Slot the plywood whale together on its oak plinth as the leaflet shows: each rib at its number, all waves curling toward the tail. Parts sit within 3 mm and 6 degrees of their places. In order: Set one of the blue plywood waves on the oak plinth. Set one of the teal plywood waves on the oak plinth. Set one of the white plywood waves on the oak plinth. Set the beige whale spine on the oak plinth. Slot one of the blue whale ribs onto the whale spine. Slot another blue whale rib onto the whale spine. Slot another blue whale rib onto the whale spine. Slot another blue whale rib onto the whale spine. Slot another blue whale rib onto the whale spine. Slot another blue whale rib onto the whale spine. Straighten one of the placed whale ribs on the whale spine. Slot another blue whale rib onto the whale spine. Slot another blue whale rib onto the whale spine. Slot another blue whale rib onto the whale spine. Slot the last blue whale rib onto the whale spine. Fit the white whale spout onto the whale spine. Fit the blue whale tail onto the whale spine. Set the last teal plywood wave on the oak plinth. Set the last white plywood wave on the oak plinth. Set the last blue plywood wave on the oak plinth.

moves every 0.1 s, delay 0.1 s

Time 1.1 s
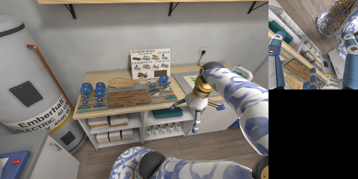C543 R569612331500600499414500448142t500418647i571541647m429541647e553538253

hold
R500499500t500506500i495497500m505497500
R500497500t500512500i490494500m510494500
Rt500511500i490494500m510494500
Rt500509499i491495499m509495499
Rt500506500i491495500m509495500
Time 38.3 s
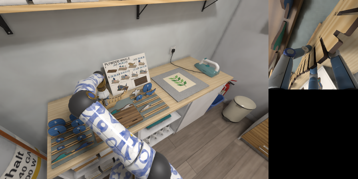C543 R446660389500600499449501586001t500488646i506504645m495504646e458571313

Ri468480467
hold
R500498500t500530479
R500492500
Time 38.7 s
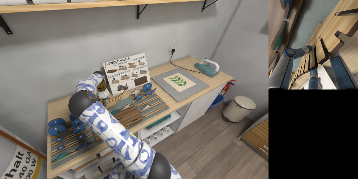C543 R446660389500600499449501586000t500489646i505505644m496504645e458571313

R501484499
R505477492501500501500
R511473482503500502500
R516471472504500502500
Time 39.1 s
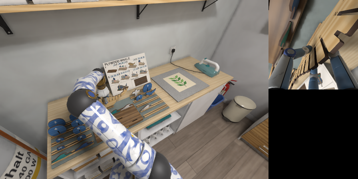C543 R448653386499600501449499586000t500489646i505505644m496505645e460567310

R519472465504500503500e515463459
R522476461504500503500e520463456
R523481458505500503500e526464456
R524491457505500503500
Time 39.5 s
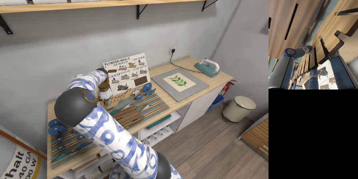C543 R457641370493599510450488586000t500489646i505505644m496505645e470547289

R524503458504500502500
R520517464503500502500
R515525473503501502500
R509524484502501501500m533479465
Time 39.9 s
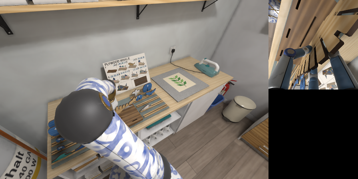C543 R466647355489598516451481585000t500489646i505505644m496505645e482538280

R504518492
R502509498
R501502500500500500500
hold
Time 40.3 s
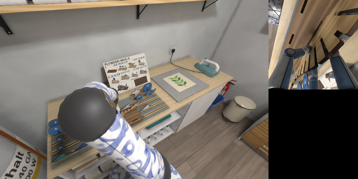C543 R467652353489598517451480585000t500489646i505505644m496505645e483538281

hold
hold
R500500500
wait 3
R501503500500500501500
R502506500
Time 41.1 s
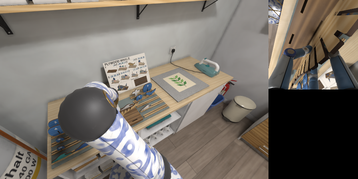C543 R467652353488598517451480585000t500489646i505505644m496505645e483538281

R502505500500501501500
R501503500
hold
R501500499
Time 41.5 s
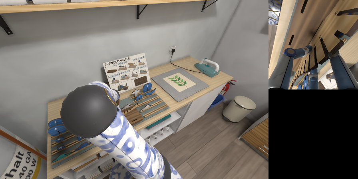C543 R467654353487598517452479585000t500489646i505505644m496505645e483538283

R502500499
hold
R500500502497500498500e489506502
R498500504493500496500e480512505
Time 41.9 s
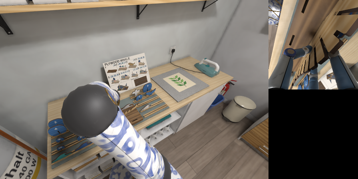C543 R468654353488598516452480585000t500489646i505505644m496505645e481539283

R496501506491499495500e476516509
R496502507491499494500e477518512
R496504506492500494500
R496505504494500495500
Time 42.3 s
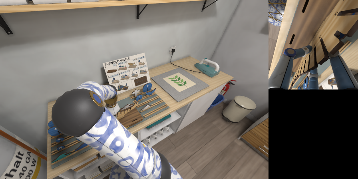C543 R467655355496600504450495586000t500489646i505505644m496505645e472546287

R498505502
R500504501
R500502500
hold
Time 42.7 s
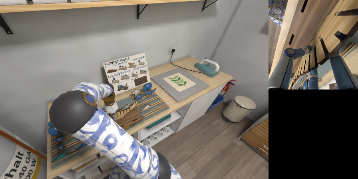C543 R466657356499600500450500587000t500489645i505505644m496505645e469548289

hold
R500500500499500500500t500516491i481488486m519488485
Rt500501500i499500500m501500500
Rt500499500i501500500m499500500
Rt500499500i501500500m499500500
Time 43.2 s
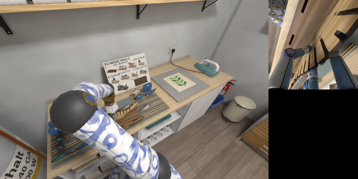C543 R466657356499600499450500587002t500488646i506505645m495505646e469548289

Rt500499499i501500499m499500499
Rt500498499i502501499m499501499
Rt500492500i508503501m491504500
Rt500491500i508503501m490504500
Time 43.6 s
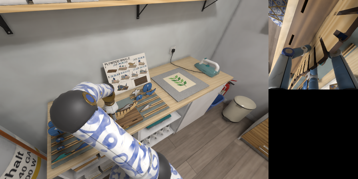C543 R466657356499600499450500587011t500483646i510507645m491507646e469548289

Rt500495501i507503502m491503501
Rt500500501i504502501
hold
hold
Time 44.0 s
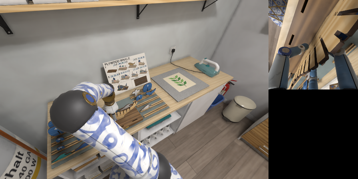C543 R466657356499600499450500587024t500479647i517510646m483510646e469548289

Ri501500500
hold
hold
R500492500
R500483500
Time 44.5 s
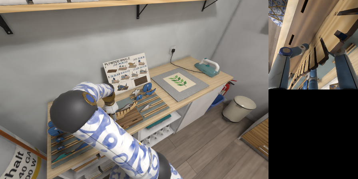C543 R466656356499600499450500587025t500479647i517510646m483510646e469548289

R500473500
R500466500i501501500m499500500
R497464500499500501500e511490489
R491465500498500502500
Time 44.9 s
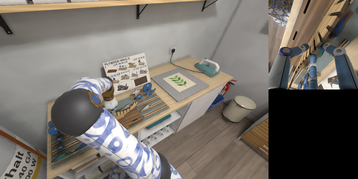C543 R466644356498600499450500587025t500479647i518510646m482510646e474544285

R476474500496500505500
R461483500494500509500
R452495500493500511500
R450505500493500512500e487512515
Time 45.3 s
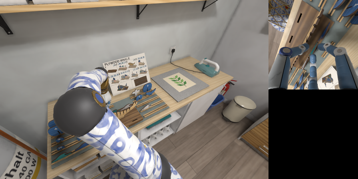C543 R453634355490599493450501587026t500479647i518511646m482510646e476542285

R451512499493500512500e484515516
R451516499493499513500e484516518
R452520500494499513500
R453522500494500513500
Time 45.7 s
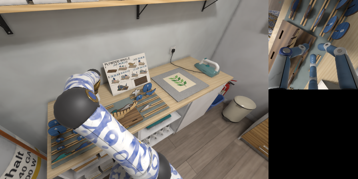C543 R432640354474595483449502586026t500479647i518511646m482510646e469548292

R457522500494500512500
R462520500494500511500
R473517500496500508500
R484513500498501505500
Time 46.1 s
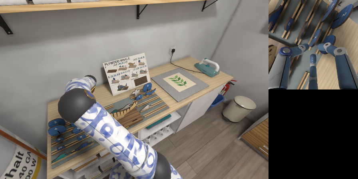C543 R414648354461588474449502586026t500479647i518511646m482510646e464556300

R493508499499501503500
hold
R500501500500500501500
hold
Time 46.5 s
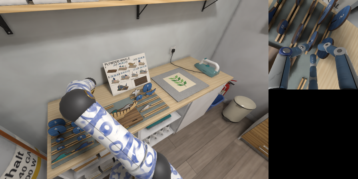C543 R411651354458587474449501586026t500479647i518511646m482510646e462559302

R501501500t500504499i498498500m502499500
R501507499t500506499i496497500m504498500e496504499
R501513499m504498500
R500516499t500504500i496498500m504498500
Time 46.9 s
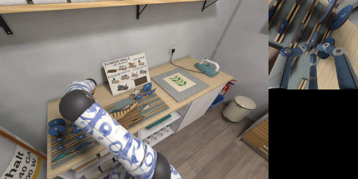C543 R412654353458587474449501586018t500484646i516509647m485509647e461560302

R500514500500500501500t500504500i496498500m504498500
R500509500t500504500i496498500m504498500
Rt500504500i496497500m504498500
Rt500499500i495497500m500499500
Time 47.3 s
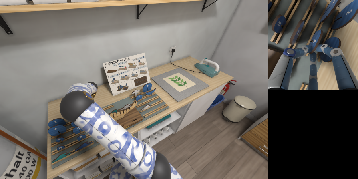C543 R412658353457586473449501586011t500488647i512507647m488507647e460562303

R500500500i495497500m499500500
Rt500502499i498498499m502498499
Rt500516493i486491490m517490490
Rt500527484i473483476m530482476
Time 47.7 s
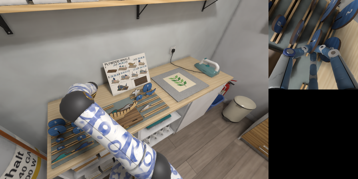C543 R412658353457586473449501586004t500488646i507506646m492506646e460562304

Rt500533476i467478466m533479467
Rt500531477i469478468m531479468
hold
Rt500530478i468479466
hold
R500498500
R500491500
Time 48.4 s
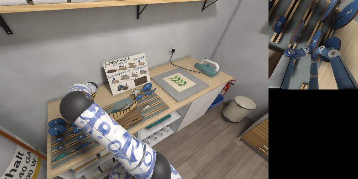C543 R412658353457586473449501586000t500490646i505506645m495506644e460562304

R500483500500499500500
R501478500500491500500
R502475501500482500500
R503474501500477500500e502504510
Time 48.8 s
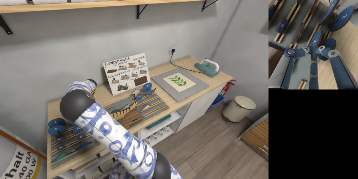C543 R412651353459586470442501581000t500490646i505506645m495506644e462560304

R505474500500475500500e501506510
R506476498500474500500
R508477498500474500500
R510477497499474500500
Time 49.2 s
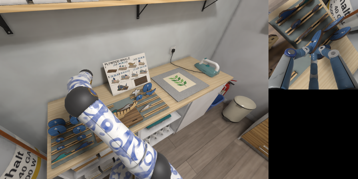C543 R414640353473586458416500555000t500490646i505506645m495506644e463561309

R511478496499474500500
R513479496500474500500
R514481496500473500500
R516483495499474500500
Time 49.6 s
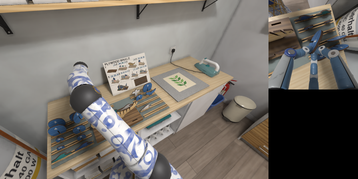C543 R419631351488586451403500524000t500490646i505506645m495506644e464562311

R518485494499474499500e498501499
R519486493500474500500
R520488492500474500500
R521491493500474499500
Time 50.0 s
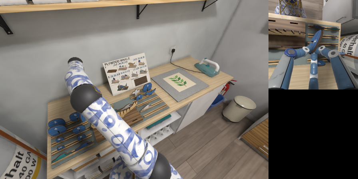C543 R429624349509586451402499481000t500490646i505506645m495506644e465561310

R521495493500475499500
R516503494500481499500
R510509496500488500500
hold
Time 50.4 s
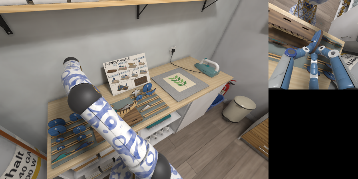C543 R437623347524586456413500451000t500490646i505506645m495506644e465558307

R501503499
hold
R500500500
hold
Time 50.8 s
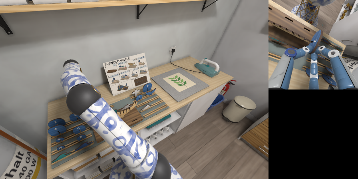C543 R437625346525586456414500449000t500490646i505506645m495506644e465558306

hold
hold
R501504500499499499500
R502510500498499498500
R501517500
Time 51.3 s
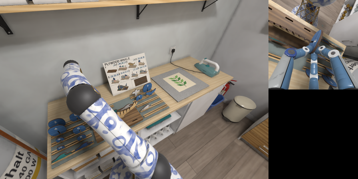C543 R438627346527585455414500449000t500490646i505506645m495506644e465559307

R500522500e493508501
R500525500e492509500
R500526500500500500500e493509501
R500527500e494509502
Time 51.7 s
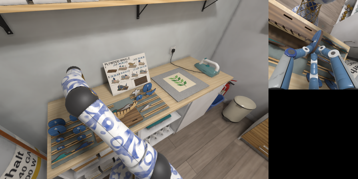C543 R438635346527585455414500449000t500490646i505506645m495506644e463562307

R500527500e494509503
R500522500e495507502
R500516500
R500508500
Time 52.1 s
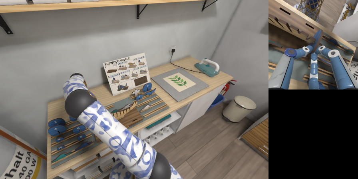C543 R438647346527585455414500449000t500490646i505506645m495506644e460566309

hold
R500500500
hold
Rt500524485i474483477m525483478
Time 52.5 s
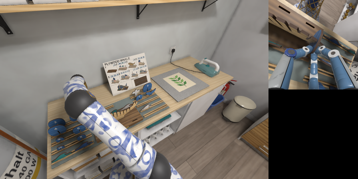C543 R438647346527585455414500449000t500490646i505506645m495506644e459566309

Rt500508496i490494494m509494494
Rt500499500i501500500m499500500
Rt500499500i501500500
Rt500499499i501500499m499501499
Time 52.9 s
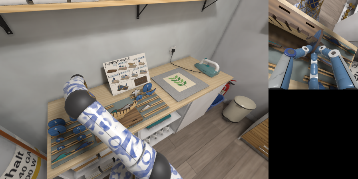C543 R438647346527585455414500449005t500487646i507507646m493507645e459566309

Rt500499499i501501499m499501499
Rt500495499i506503500m495502500
Rt500493500i508503501m493502501
Rm493502502
Rt500498501i505501501m494501502
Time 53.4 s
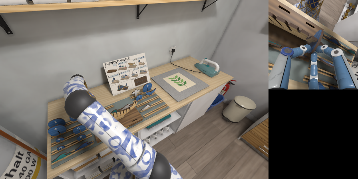C543 R438647346527585455414500449014t500483645i512509645m489508644e459566309

hold
hold
R500491500
R499483500500501500500t500498500i502501500m498501500
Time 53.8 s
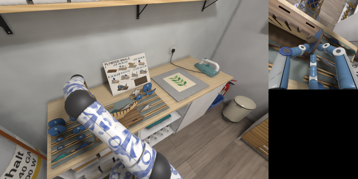C543 R438647346527585455414500449022t500481646i516510646m484509646e459566309

R492480501500507500500
R483482502501514500500
R475488503501521499500
R470494502502525499500
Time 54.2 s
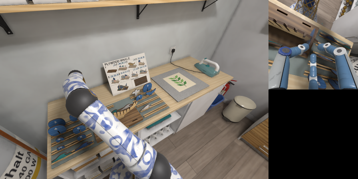C543 R434640347523585453409501457026t500479646i518511646m482510646e461565309

R467498502502526500500
R467500503502527500500e495508502
R467501503502527500500
R466502502502527501500
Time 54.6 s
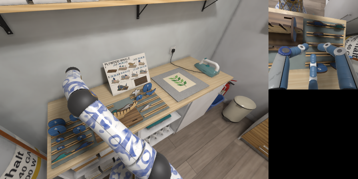C543 R418639348504587451400504499026t500479646i518511646m482510646e459569311

R467503502502527501500
R467504502502527501500
R467505502502527500500
R466505502502527500500
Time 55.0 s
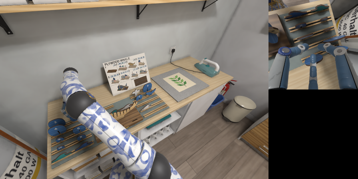C543 R403640348486589456407504537026t500479646i518511646m482510646e457570310

R466506503502526501500
R466507502503527501500e491502486
R467508502503527500500e490504484
R468508501503526500500e490504485
